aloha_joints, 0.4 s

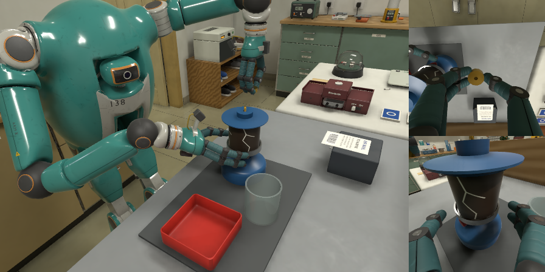R joints 40 24 -26 111 -136 48 -99, 527 41 106, 53 77 -35, 82 -57 0, 113, tips 0 -66 145, 12 64 147, -12 65 146. L joints 102 71 -70 105 -79 92 150, 475 214 200, 1 -1 -100, -3 100 -1, 20, tips 0 19 145, 12 -17 146, -12 -19 146. Torso joints 448. Base. Camera 867 -438 500, -58 63 -53, 76 65 -5
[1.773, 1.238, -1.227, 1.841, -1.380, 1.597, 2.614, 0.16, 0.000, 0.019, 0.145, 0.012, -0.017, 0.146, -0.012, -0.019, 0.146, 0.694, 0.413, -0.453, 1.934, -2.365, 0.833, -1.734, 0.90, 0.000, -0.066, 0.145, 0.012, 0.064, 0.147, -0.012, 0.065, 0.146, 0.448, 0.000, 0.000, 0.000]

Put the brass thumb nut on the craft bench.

[1.635, 1.205, -1.327, 1.871, -1.526, 1.426, 2.498, 0.04, 0.000, 0.007, 0.140, 0.012, -0.008, 0.143, -0.012, -0.008, 0.142, 0.763, 0.491, -0.413, 2.070, -2.352, 1.105, -1.589, 0.90, 0.000, -0.066, 0.145, 0.012, 0.064, 0.147, -0.012, 0.064, 0.146, 0.447, 0.000, 0.000, 0.000]
